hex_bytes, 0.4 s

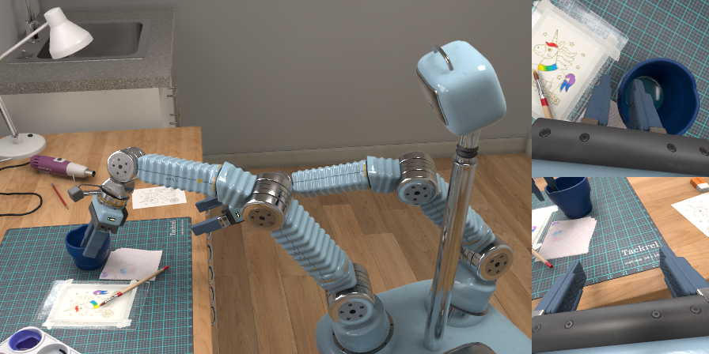R -170 846 1265, -92 39 0, 0 0 100, 94. L -407 826 1114, -46 87 -20, -39 0 92, 26. Camera 902, 0 50 87, 100 0 0

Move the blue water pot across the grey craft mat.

8008008008008008000007E18018427FC7FD81CB97
